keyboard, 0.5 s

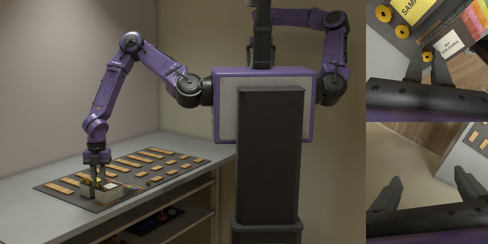R 338 217 1935, 0 100 0, -100 0 -1, 94. L -317 591 1514, 0 100 0, 100 0 -2, 20. Base. Camera 678, 0 24 97, 100 1 0

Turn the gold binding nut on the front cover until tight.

L> e56 x10
